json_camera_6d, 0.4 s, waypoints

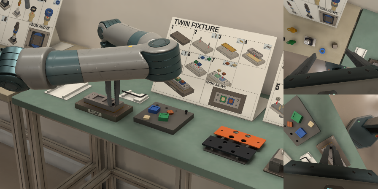R -100 24 1655, 0 90 44, -96 12 -23, 14. L -533 -367 1933, 0 89 45, 98 7 -16, 128. Camera 817, -1 -89 -45
{"right": {"position": [-0.100, 0.024, 1.655], "rotation": [0.263, 0.428, -0.865, -0.965, 0.119, -0.234], "gripper": 0.014}, "left": {"position": [-0.533, -0.367, 1.933], "rotation": [0.174, -0.440, 0.881, 0.985, 0.075, -0.157], "gripper": 0.128}}

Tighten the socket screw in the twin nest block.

{"right": {"position": [-0.100, 0.024, 1.655], "rotation": [-0.251, 0.431, -0.867, -0.968, -0.112, 0.225], "gripper": 0.000}, "left": {"position": [-0.533, -0.367, 1.932], "rotation": [0.174, -0.441, 0.881, 0.985, 0.074, -0.157], "gripper": 0.128}}
